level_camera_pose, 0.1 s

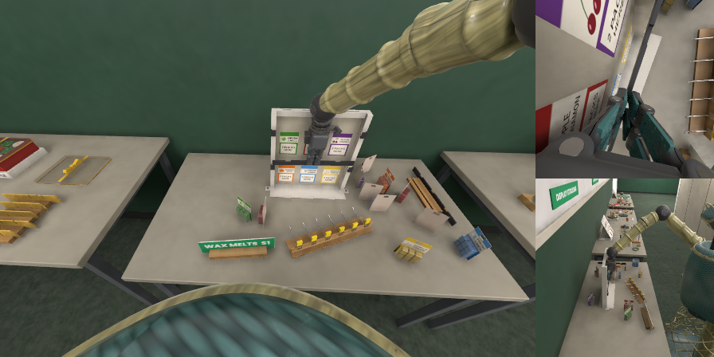R 183 509 619, 3 99 10, -5 10 -99, 6. Base. Head 33 45. Camera 697, 0 71 71, 100 0 0
R546627405503599510495510401006 B500500500 E500500

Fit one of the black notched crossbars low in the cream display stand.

R545628405503599510495510401000
